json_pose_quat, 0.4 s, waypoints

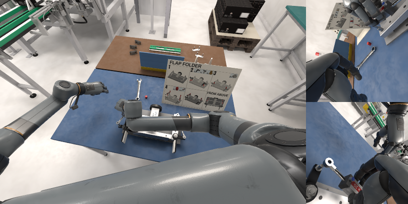R 475 69 110, 21 -18 -96, 67 74 1, 20, tips 17 28 123, 25 65 125, 6 64 124, -13 42 57. L 629 201 135, 49 -7 -87, -6 99 -11, 18, tips 17 -22 124, 26 -70 125, 6 -44 75, -13 -40 66. Base. Head -12 58. Camera 118 -14 745, 52 -11 -85, -21 -98 0
{"right": {"position": [0.475, 0.069, 0.110], "rotation": [0.131, 0.357, 0.924, -0.047], "gripper": 0.020, "thumb": [0.017, 0.028, 0.123], "index": [0.025, 0.065, 0.125], "middle": [0.006, 0.064, 0.124], "ring": [-0.013, 0.042, 0.057]}, "left": {"position": [0.629, 0.201, 0.135], "rotation": [0.252, -0.043, 0.966, -0.048], "gripper": 0.018, "thumb": [0.017, -0.022, 0.124], "index": [0.026, -0.070, 0.125], "middle": [0.006, -0.044, 0.075], "ring": [-0.013, -0.040, 0.066]}, "base": [0.000, 0.000, 0.000], "head": [-0.210, 1.012]}

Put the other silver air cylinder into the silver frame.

{"right": {"position": [0.473, 0.070, 0.108], "rotation": [0.165, 0.343, 0.924, -0.050], "gripper": 0.005, "thumb": [0.021, 0.058, 0.111], "index": [0.024, 0.048, 0.119], "middle": [0.006, 0.048, 0.117], "ring": [-0.013, 0.041, 0.057]}, "left": {"thumb": [0.017, -0.023, 0.124]}}
